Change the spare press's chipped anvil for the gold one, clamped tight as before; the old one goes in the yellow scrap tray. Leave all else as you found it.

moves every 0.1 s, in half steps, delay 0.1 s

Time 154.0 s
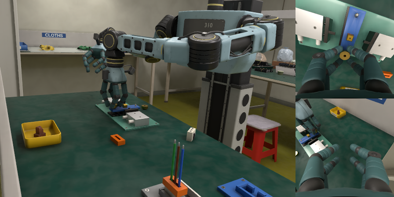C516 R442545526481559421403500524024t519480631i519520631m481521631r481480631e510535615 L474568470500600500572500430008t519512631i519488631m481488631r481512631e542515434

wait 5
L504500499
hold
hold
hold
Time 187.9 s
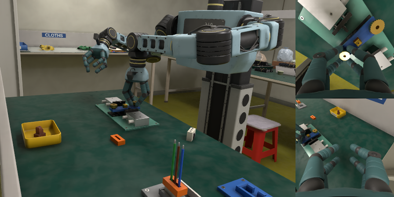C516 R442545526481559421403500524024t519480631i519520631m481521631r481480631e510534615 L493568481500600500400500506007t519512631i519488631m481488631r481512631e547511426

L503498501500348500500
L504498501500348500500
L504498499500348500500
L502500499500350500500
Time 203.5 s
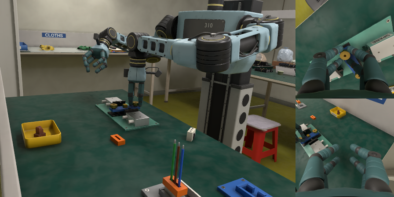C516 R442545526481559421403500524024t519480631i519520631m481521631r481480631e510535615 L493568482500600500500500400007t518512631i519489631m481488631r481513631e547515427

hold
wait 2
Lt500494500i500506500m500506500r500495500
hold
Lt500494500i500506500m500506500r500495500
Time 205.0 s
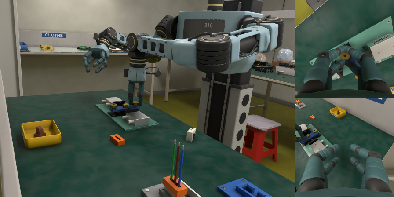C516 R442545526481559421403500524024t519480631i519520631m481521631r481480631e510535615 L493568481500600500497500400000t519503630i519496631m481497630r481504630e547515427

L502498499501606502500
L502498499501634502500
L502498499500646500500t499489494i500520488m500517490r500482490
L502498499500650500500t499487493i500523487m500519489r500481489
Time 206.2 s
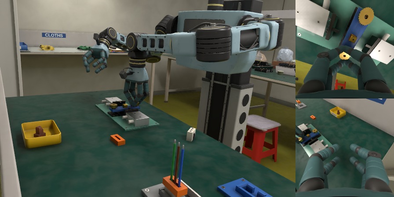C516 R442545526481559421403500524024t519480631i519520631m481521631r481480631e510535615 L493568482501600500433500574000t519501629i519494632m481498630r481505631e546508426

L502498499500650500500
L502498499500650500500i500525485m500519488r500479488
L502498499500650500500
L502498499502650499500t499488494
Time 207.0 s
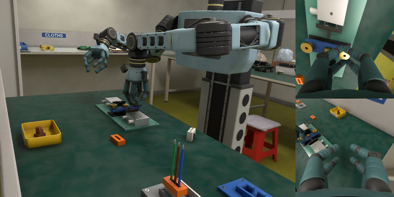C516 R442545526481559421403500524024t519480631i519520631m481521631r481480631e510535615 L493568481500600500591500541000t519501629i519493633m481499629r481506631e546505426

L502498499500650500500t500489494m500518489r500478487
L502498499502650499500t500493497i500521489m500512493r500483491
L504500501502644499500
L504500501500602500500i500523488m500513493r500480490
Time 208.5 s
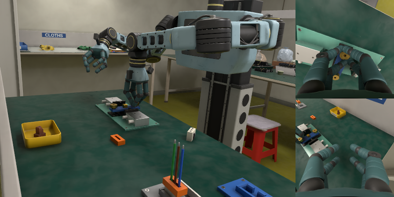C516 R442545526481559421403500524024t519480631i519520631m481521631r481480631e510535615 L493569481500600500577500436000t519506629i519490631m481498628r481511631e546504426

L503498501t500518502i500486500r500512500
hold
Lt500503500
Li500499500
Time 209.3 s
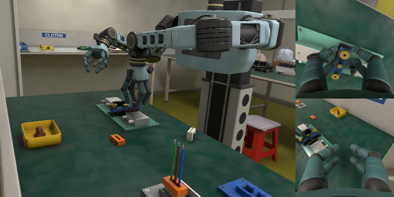C516 R442545526481559421403500524024t519480631i519520631m481521631r481480631e510535615 L493566481500600500577500436030t519523631i519477631m481477631r481523631e546502426

L523420478500432500500
L541420458500404500500
L559428440500386500500
L568434429500378500500
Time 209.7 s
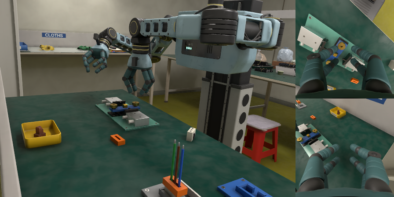C516 R442546526481559421403500524024t519480631i519520631m481521631r481480631e510535615 L497553477500600500596500472029t519523631i519477631m481477631r481523631e551496419

L571436426500374500500
L571440426499374498500
L563446434499382498500
L549460449499398498500
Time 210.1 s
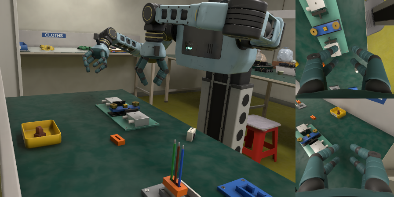C516 R442545526481559421403500524024t519480631i519520631m481521631r481480631e510535615 L510541463499600500586501551029t519523631i519477631m481477631r481523631e565491409

L534474467499426498500
L517486482499458498500
L508494493499482498500
hold
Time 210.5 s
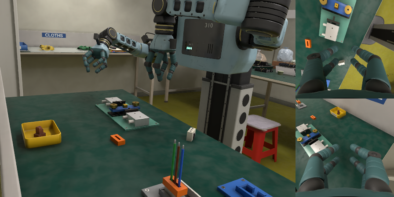C516 R442545526481559421403500524024t519480631i519520631m481521631r481480631e510535615 L514538459500600500564500576029t519523631i519477631m481477631r481523631e570489407

hold
hold
hold
hold
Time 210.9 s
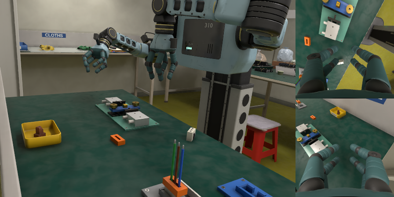C516 R442545526481559421403500524024t519480631i519520631m481521631r481480631e510535615 L514538459500600500564500577029t519523631i519477631m481477631r481523631e570489407

hold
hold
hold
hold
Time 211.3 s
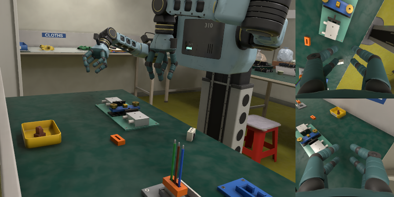C516 R442545526481559421403500524024t519480631i519520631m481521631r481480631e510535615 L514538459500600500564500577029t519523631i519477631m481477631r481523631e570489407

hold
hold
hold
hold
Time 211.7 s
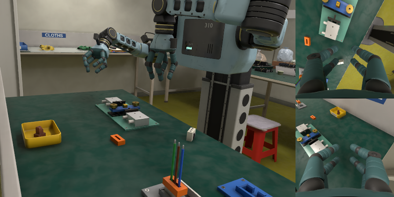C516 R442545526481559421403500524024t519480631i519520631m481521631r481480631e510535615 L514538459500600500564500577029t519523631i519477631m481477631r481523631e570489407

done
